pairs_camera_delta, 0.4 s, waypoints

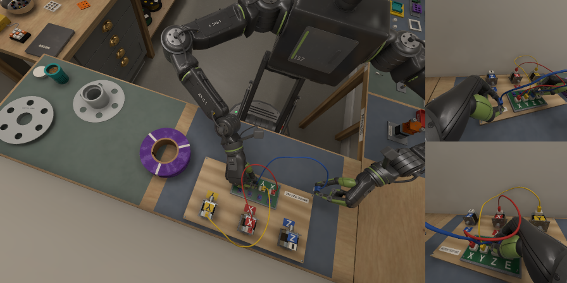R 139 143 652, 62 53 58, -36 85 -39, 0, tips 18 41 125, 19 52 126, 6 45 63, -10 43 56, -22 42 51. L 338 152 611, -74 5 67, 28 -88 37, 3, tips 16 -34 125, 16 -59 127, 7 -45 63, -10 -43 56, -22 -42 51. Base. Camera 717, 7 -34 -94

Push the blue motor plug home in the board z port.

R: position x=-4 y=+4 z=+13 rotation rx=+0.8 ry=-0.4 rz=+0.5 thumb thumb_x=-2 thumb_y=+17 thumb_z=-7 index index_x=+1 index_y=-18 index_z=-8 middle middle_x=+0 middle_y=-1 middle_z=+1 ring ring_x=+0 ring_y=+0 ring_z=+0 little little_x=+1 little_y=+0 little_z=+0 | L: position x=-1 y=+2 z=+0 rotation rx=+0.1 ry=+0.1 rz=+0.0 grip=-3 thumb thumb_x=+1 thumb_y=-11 thumb_z=-3 index index_x=+2 index_y=+12 index_z=-4 middle middle_x=+0 middle_y=+0 middle_z=+0 ring ring_x=+0 ring_y=+0 ring_z=+0 little little_x=+1 little_y=+1 little_z=+0 | base forward=+0 left=+0 turn_left=+0.0
